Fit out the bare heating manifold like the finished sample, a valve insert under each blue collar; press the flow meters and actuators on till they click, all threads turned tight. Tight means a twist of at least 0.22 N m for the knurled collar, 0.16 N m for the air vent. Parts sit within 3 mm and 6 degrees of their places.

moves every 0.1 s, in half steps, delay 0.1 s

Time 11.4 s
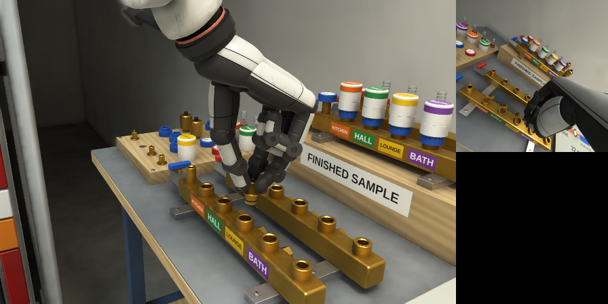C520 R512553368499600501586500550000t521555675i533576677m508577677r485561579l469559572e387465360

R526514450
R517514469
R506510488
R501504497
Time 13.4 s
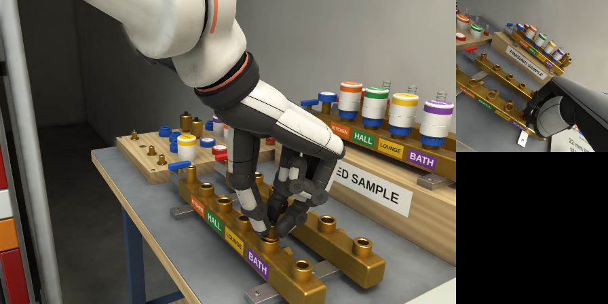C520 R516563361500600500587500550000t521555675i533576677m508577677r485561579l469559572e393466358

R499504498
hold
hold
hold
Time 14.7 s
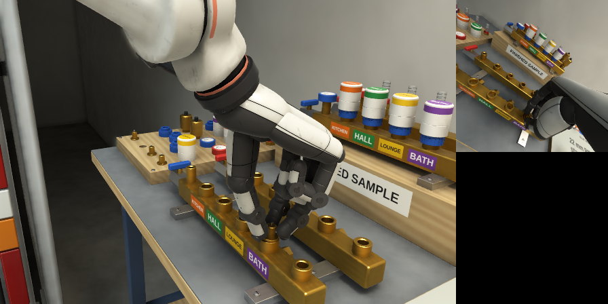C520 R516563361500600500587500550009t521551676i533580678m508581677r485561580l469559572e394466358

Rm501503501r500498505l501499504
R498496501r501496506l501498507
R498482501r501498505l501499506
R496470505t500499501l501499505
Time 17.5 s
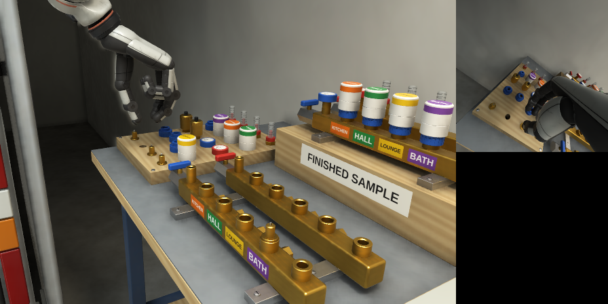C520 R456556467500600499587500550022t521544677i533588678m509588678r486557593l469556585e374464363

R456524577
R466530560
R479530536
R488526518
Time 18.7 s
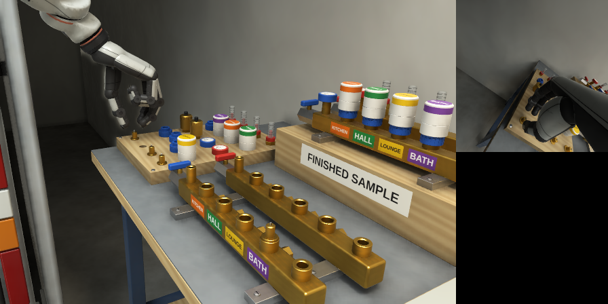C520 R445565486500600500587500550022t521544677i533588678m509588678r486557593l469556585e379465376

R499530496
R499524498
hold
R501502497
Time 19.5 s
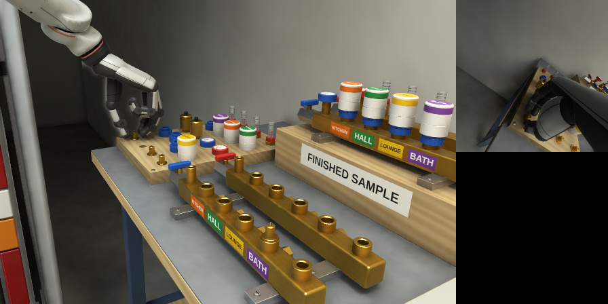C520 R445571486500600500587500550015t521549677i534586679m509584678r486557593l469556585e380466378

Rt500505500i500493500m500495500
R499498498t500505500i500494500m500495500
Rt500505500i500494500m500495500
Rt500499500i500493500m500495500
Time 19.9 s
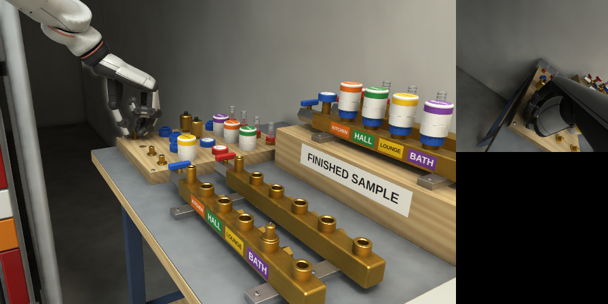C520 R445571486500600500587500550004t521553677i534580679m509578678r486557593l469556585e380466378

Rt501504499i499497499m500499499
Rt501509497i499497498m500498498r500501498l501500497
Rt502515495i499497497m500497497r500500496l501501496
Rt501510497m500497499r500500496
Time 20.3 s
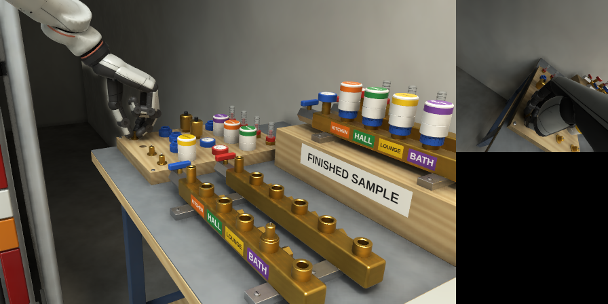C520 R445571486500600500587500550001t521555677i534578678m509577677r486557592l470556583e380466378

Rr500500496l501501496
Rt500507498r500501496
Ri498495499m499498499r500501496l501501497
Rr500501496l500501497
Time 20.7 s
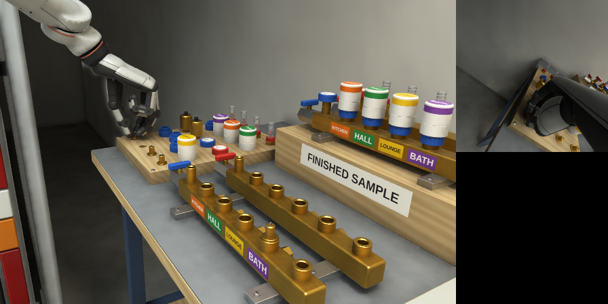C520 R445571486500600500587500550000t521556676i534578678m509576677r486558586l470557578e380466378

R501490497t501508497m500497498r500501496l500501497
R501478497r500501496l500501497
R502462496t501507498m500498499l500501497
R504452492r499502498l500501497
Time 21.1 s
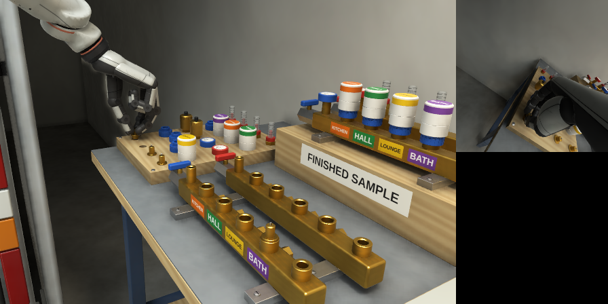C520 R445568486500600500587500550000t521556676i534579679m509576677r486558582l469559574e380466378

R512446475
R525448449r499502498
R541454426
R550466410
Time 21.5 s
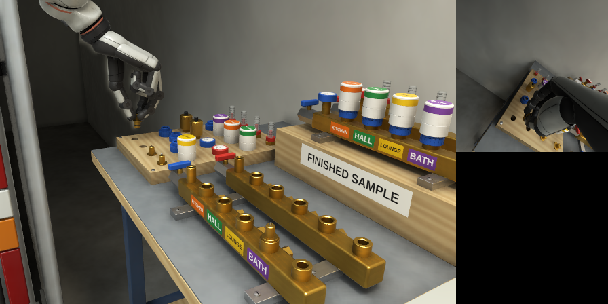C520 R449557479500600500587500550000t521556676i534579679m508576677r485560580l469560572e378465371

R551478404t501509497i499494497
R553486401t501510497i498493498m500497499
R553490401t502511496m500496498
R554494402
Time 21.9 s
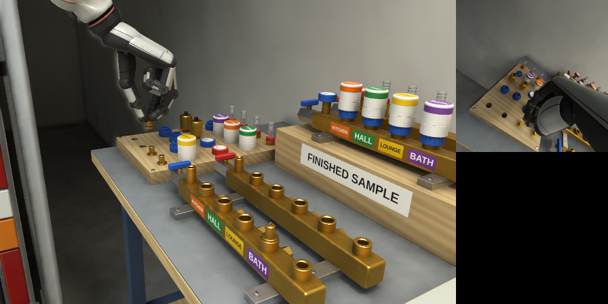C520 R460553459500600501587500550000t521557676i534579679m509576677r485561579l469560572e372464360

R552498403i499492497
R554500402
R552498403
R554498402
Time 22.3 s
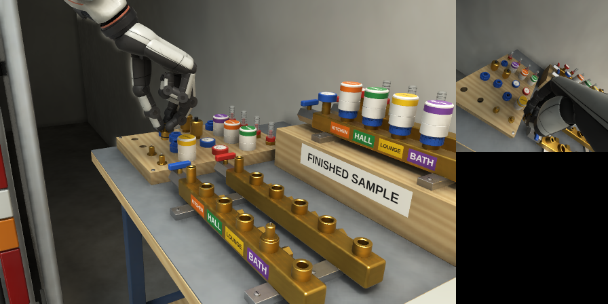C520 R472553438500600501587500550000t522557675i535578678m509575677r485561579l469560572e366464356

R554498402
R552500403
R554500402
R556500401
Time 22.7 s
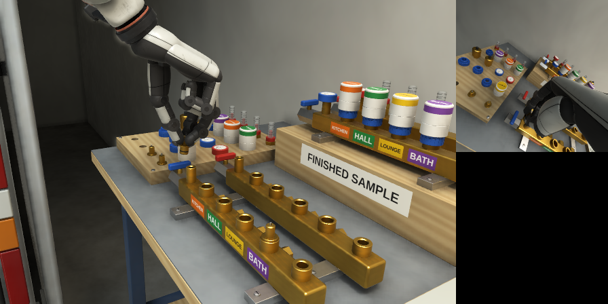C520 R484553417500600501587500550000t522558675i535578678m509575676r485561579l469560572e365464358

R554500402
R552500403
R552502403
R552504403
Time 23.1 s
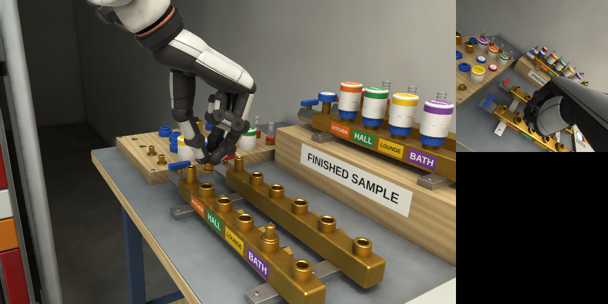C520 R496553396500600500587500550000t522558675i535578678m509575676r485561579l469560572e370464361

R548508411500500500500
R543510422
R533514439
R521516459
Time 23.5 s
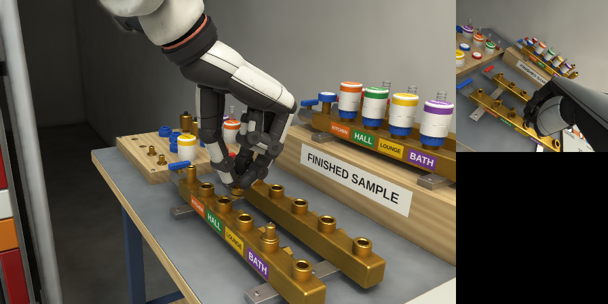C520 R506555378500600501587500550000t522558675i535578678m509575676r485561579l469560572e380464361

R511514478
R504506492
hold
hold
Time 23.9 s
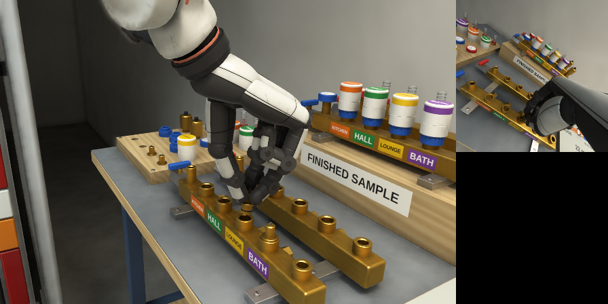C520 R509558373500600501587500550000t522558675i535578678m509575676r485561579l469560572e384465361

hold
hold
hold
R497498502
hold
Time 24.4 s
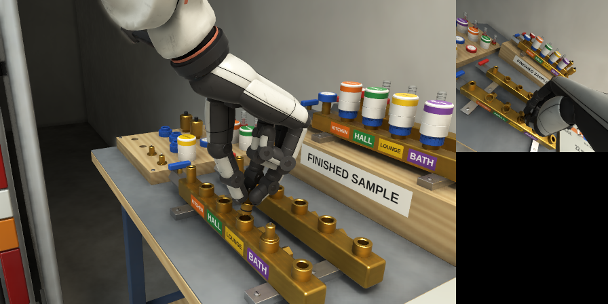C520 R509557373500600500587500550000t522558675i535578678m509575676r485561579l469560572e384465361

hold
hold
R498502501
R498506501
R498510501
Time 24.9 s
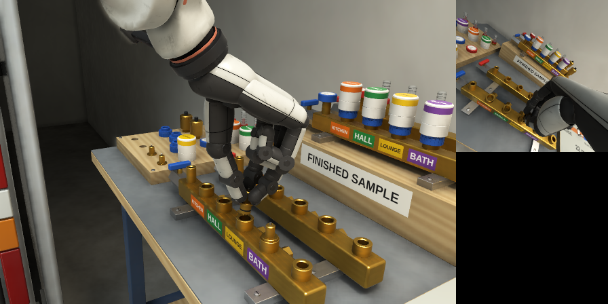C520 R508558374500600500587500550000t522558675i535578678m509575676r485561579l469560572e384465361

R498510501
R498510501
R497510499
R497510499
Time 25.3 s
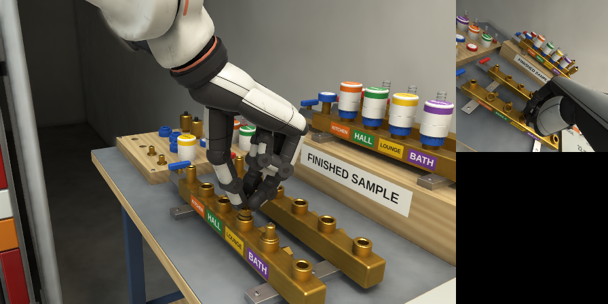C520 R508560374500600500587500550000t522558675i535578678m509575676r485561579l469560572e384465361

R499510498t501508498i498495498m500497499
R499512498t501507498m500498499
R500510500t500506498
R500506500
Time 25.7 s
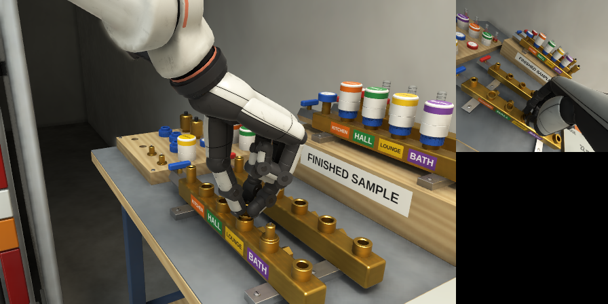C520 R508563374500600500587500550000t522558676i534578678m509575676r485561579l469560572e385465360

Rt501507498
Rt501509498m500498500
Rt501510497i498494498
Rm500497499
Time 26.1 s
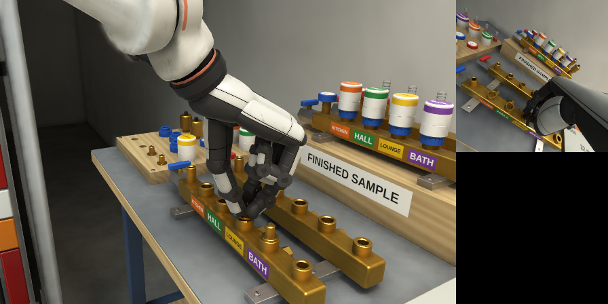C520 R508563374500600500587500550000t522557676i534578678m508574676r485561579l469560572e385465360

R500500500i498493498
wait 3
Rt501509497i498494498m500498499r500501500l500500501
Rt500502499i499500499m500504500r500499505l501498504
Rt500492500i500507499m500511501r500498505l502496506
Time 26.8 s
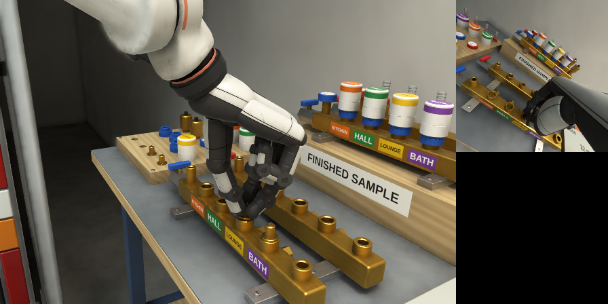C520 R508563374500600500587500550000t522557676i534578678m508574676r485561580l468559572e385465360

Rt500488501i500510500m501514502r500498508l501497510
Rt500487501i500509500m501512502
Rt500494500i500504500m500505500
Rt500498500m500501500r500500503l501500502
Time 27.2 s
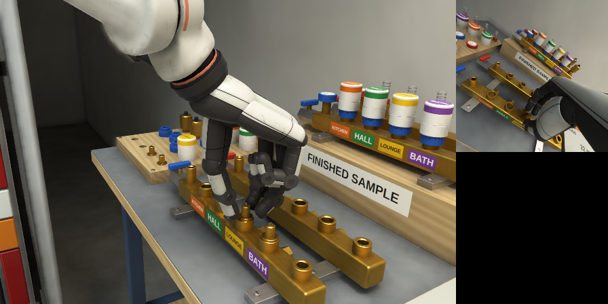C520 R508563374500600500587500550022t522545677i534588678m509589678r486558589l469556583e385465360

Rm500499500r500500503l501500502
R498492501r500500503
R498478501r500499502
R496468508500498500500t500501500
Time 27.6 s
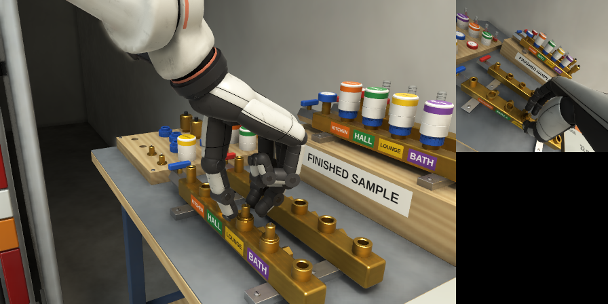C520 R508561374500600500587500550023t522544677i534588678m509588678r486558592l470556585e385465361

R485468525500494500500r500499501
R471474549500488500500
R458478573500480500500
R451484587500474500500
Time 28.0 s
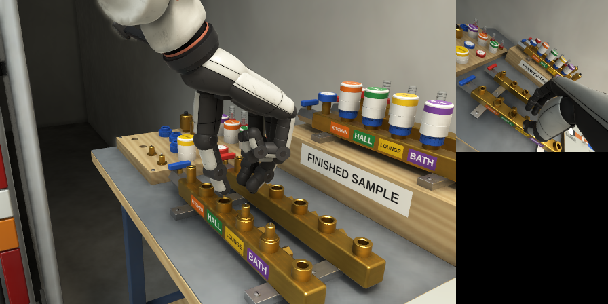C520 R504556381500600500583500555022t522545677i534588678m509588678r486557593l470556585e381464361

R448488594500472500500
R446494598501472502500
R446496598501472502500
R448498597501472502500
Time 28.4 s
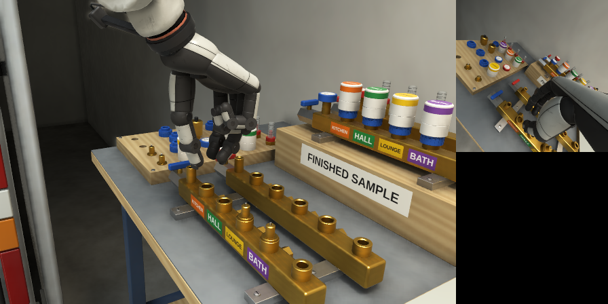C520 R493554402500600499570500571022t522545677i534588678m509588678r486557593l470556585e374464362

R446498598503472501500
R446500598504472502500
R446500598504472502500
R448502597503472501500
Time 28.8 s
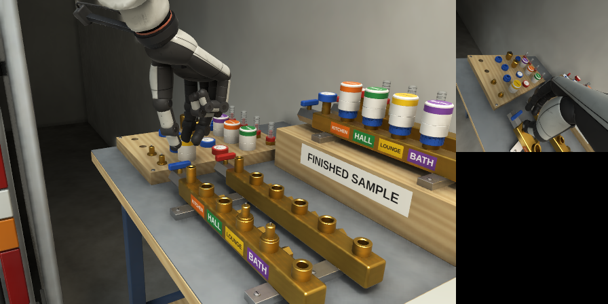C520 R480554425500600499552501586022t522545677i534588678m509588678r486557593l470556585e373464361

R448504597503472501500
R448510597503472501500
R448514594504472502500
R450522590504474502500
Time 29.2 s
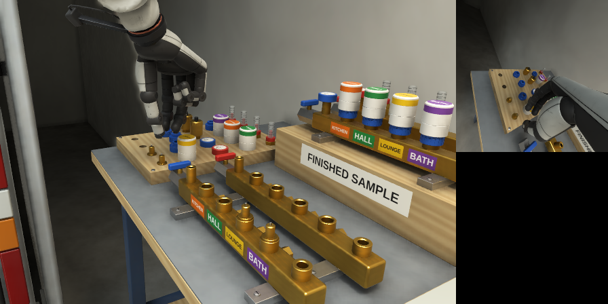C520 R468556446501600499533501594022t522545677i534588678m509588678r486557593l470556585e376464363

R458530577503476501500
R468534556503482501500
R483534531504488502500
R490528514504492502500
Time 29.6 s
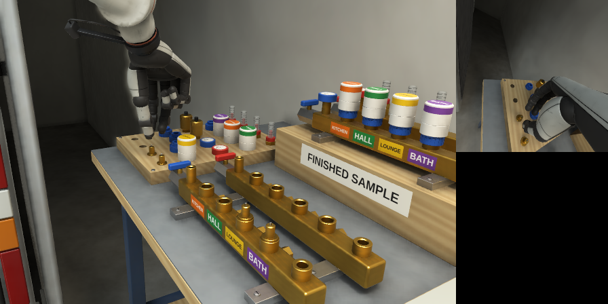C520 R461562458501600499520501598022t522545677i534588678m509588678r486557593l470556585e380464367

R498516504
hold
hold
hold
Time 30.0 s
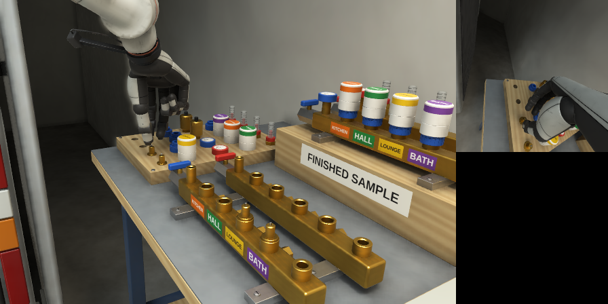C520 R461565460500600500517500598022t522545677i534588678m509588678r486557593l470556585e383465369

R501498497
hold
R501498497
R501498497
hold
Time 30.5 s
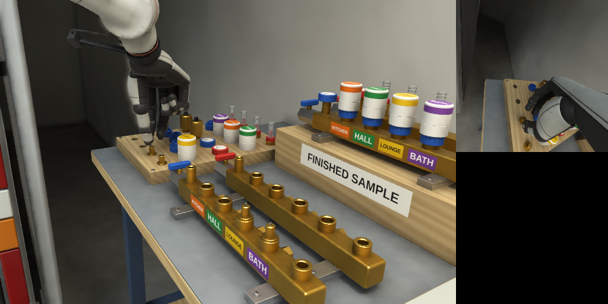C520 R461565459500600500518500598022t522545677i534588678m509588678r486557593l470556585e383465369

hold
R498514497
R498528497
R498530497
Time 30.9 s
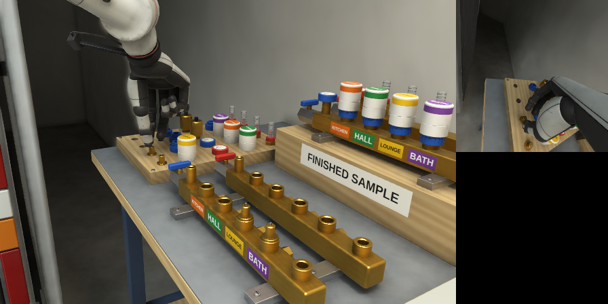C520 R461568459500600500518500598022t522545677i534588678m509588678r486557593l470556585e383465369

R498522497
R499512498
hold
hold
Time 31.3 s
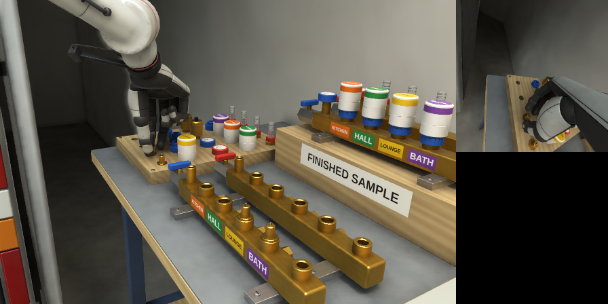C520 R461571459500600500518500598022t522545677i534588678m509588678r486557593l470556585e384465370

Rt500502500i500498500m500497500
Rt500505500i500496500m500495500
Ri500496500m500495500
Rt500504500i500496500m500495500
Rt500504500i500496500m500495500
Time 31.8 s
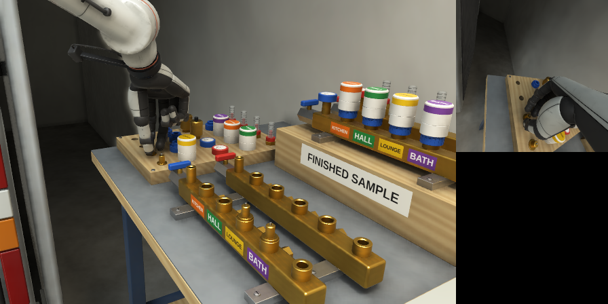C520 R461571459500600500518500598013t522550677i534584678m509583678r486557593l470556585e384465370

Rt499504500i500496500m500495500
Rt499504500i500495500m500495500
Rt500502500i500495500m500495500
Rt500499500i499495500m500496500
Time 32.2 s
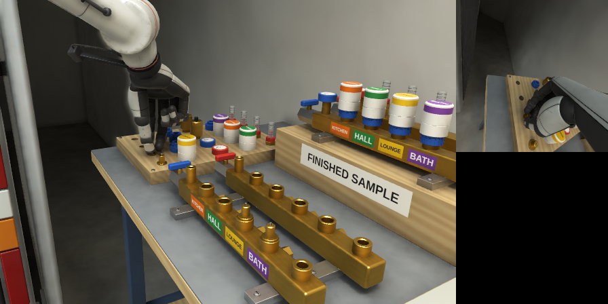C520 R461571459500600500518500598003t521553677i534579678m509577678r486557593l470556585e384465370

Rt500505498i499499499m500499499l500500499
Rt501511497i499498499m500498498r500501496l501500496
Rt502515495i499497498m499497497r500500496
Rt501512496i499495497m499495497r500500496l501501496
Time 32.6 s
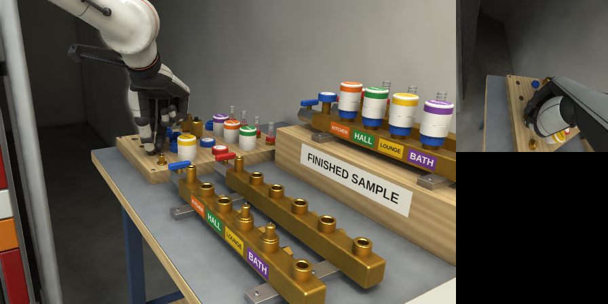C520 R461571459500600500518500598000t522556676i534579678m509575677r486558590l470556582e384465370

Ri498493497r500500496l501501496
Ri498491497m500498499r500501496
Rt501506499i499495499m500499500r500501496l500501497
Rr500501496l500501497
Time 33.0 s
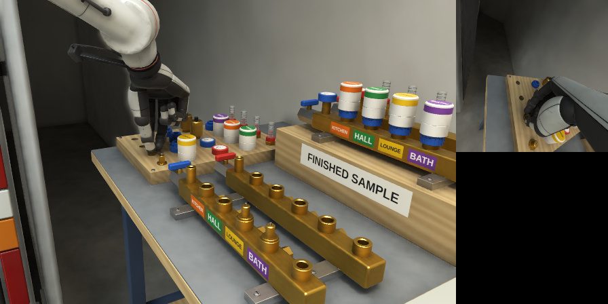C520 R461571459500600500518500598000t521557675i534579678m508572676r486558586l470557578e384465370

Rr500501496l500501497
Rt501507497i498494498r500501496l500501497
R499492498t501509497i498493498m500498499
R499478498t502510497m500497499r499502498l500501498
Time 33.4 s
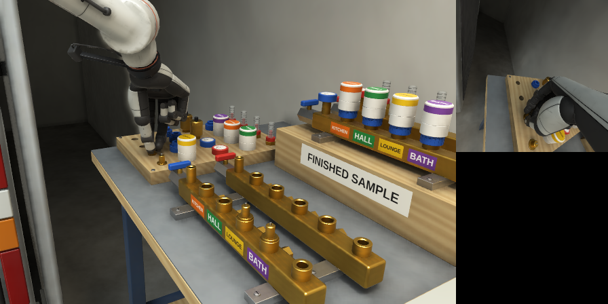C520 R461570459500600500518500598000t521558675i534580678m508573676r486559581l469559573e384465370

R502462496t501506498i499495498m500499499
R504448492m500499500r499502499
R513442477
R526442450i498494498
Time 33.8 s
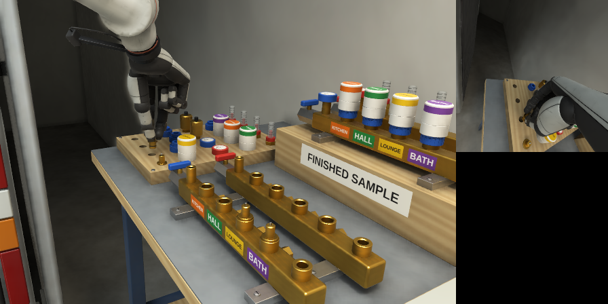C520 R461562458500600500518500598000t521558675i535580678m508572676r485561580l469559572e382465368

R541450426t501507498m500498499
R550462410t501508498i498493498
R554476402t502510497i498492498m500498499
R555486399
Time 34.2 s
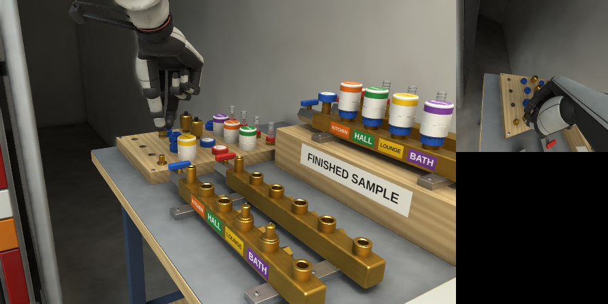C520 R471553442500600501518499598000t521558676i534580678m508572676r485561580l469559572e379464365

R556492398m500497499
R555498399
R556500398
R555502397
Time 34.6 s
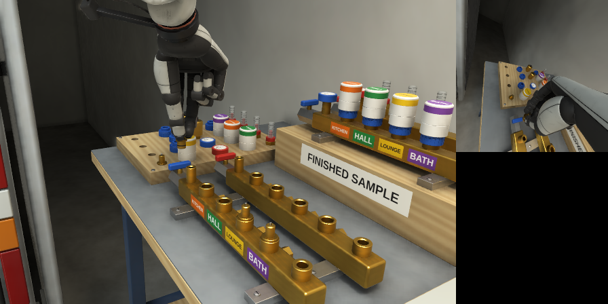C520 R482551421500600501518499598000t521558676i534580679m508571676r485561580l469559572e383465364

R555506397
R556508398
R554512405
R545514418
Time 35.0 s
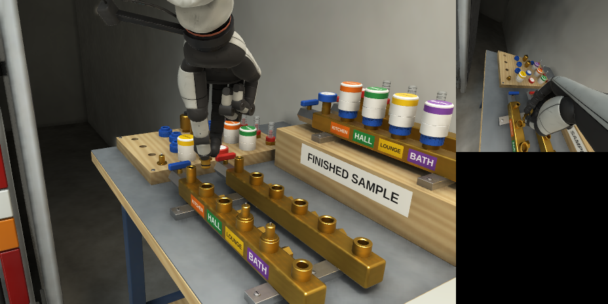C520 R495552399500600501518499598000t521558676i534580679m508571676r485561580l469559572e392466362

R534518436
R521522456
R511520478
hold
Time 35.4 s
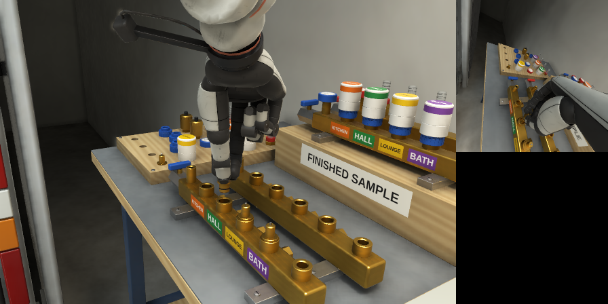C520 R501556387500600501517499598000t521558676i534580679m508571676r485561580l469559572e401468360

R499500498t501506498i499493498m500499500
hold
hold
Rt501507498
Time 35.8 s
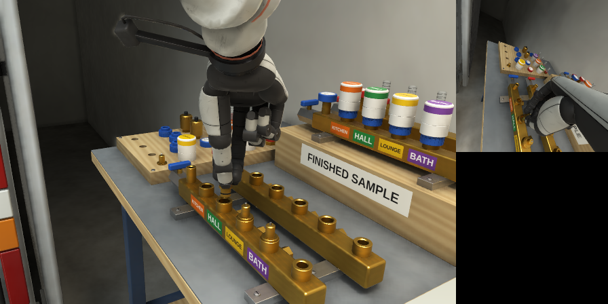C520 R502557386500600500518500598000t521558676i535579679m508571677r485561580l469559572e401469359

R498498501
R497498502
R497498502
hold
hold
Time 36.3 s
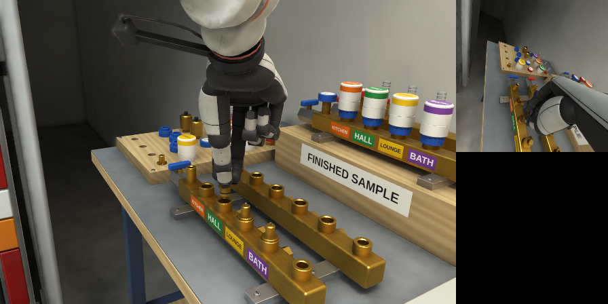C520 R502557387500600500517500598000t521558676i535579679m508571677r485561580l469559572e401469360

R498500501
R497504502
R497508502
R496510501
R497510499
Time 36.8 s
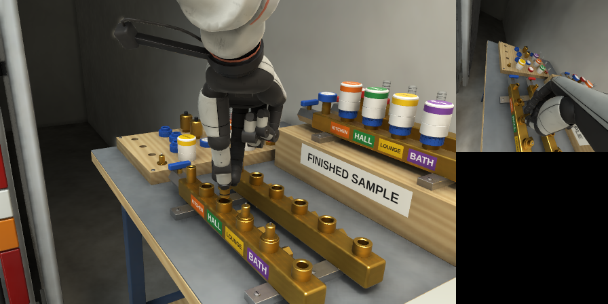C520 R501558387500600500518500598000t521558676i535579679m508571677r485561580l469559572e401469360

R499510498
R500508500
R498508501
R497510499
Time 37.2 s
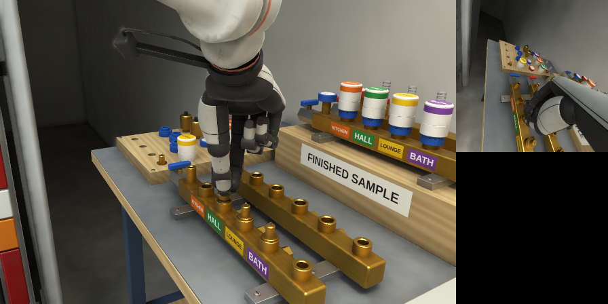C520 R501560387500600500518500598000t521558676i535579679m508571677r485561580l469559572e402469360

R497510499
R500510500
hold
R498504501t502510497i498493497m500498499
